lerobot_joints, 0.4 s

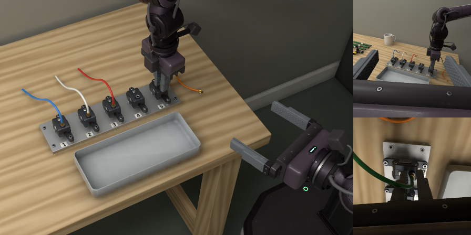R joints 48 61 -66 89 -76 -19 102, 447 -352 67, 0 0 -100, -18 98 0, 14. L joints 6 35 -12 117 -51 12 -141, 468 24 333, 31 -95 -7, -95 -31 -2, 110. Torso joints 871. Camera 922 453 1084, -35 -53 -78, -87 49 5
{"right_j1.pos": 48.3, "right_j2.pos": 60.8, "right_j3.pos": -65.6, "right_j4.pos": 89.0, "right_j5.pos": -76.1, "right_j6.pos": -18.8, "right_j7.pos": 101.5, "right_grip.pos": 13, "left_j1.pos": 6.4, "left_j2.pos": 35.1, "left_j3.pos": -11.5, "left_j4.pos": 116.8, "left_j5.pos": -50.6, "left_j6.pos": 11.6, "left_j7.pos": -140.6, "left_grip.pos": 100, "t1.pos": 870.6}

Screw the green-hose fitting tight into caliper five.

{"right_j1.pos": 54.6, "right_j2.pos": 63.4, "right_j3.pos": -69.2, "right_j4.pos": 93.2, "right_j5.pos": -79.1, "right_j6.pos": -15.7, "right_j7.pos": 105.3, "right_grip.pos": 40, "left_j1.pos": 6.4, "left_j2.pos": 35.2, "left_j3.pos": -11.5, "left_j4.pos": 116.9, "left_j5.pos": -50.6, "left_j6.pos": 11.6, "left_j7.pos": -140.6, "left_grip.pos": 100, "t1.pos": 870.6}
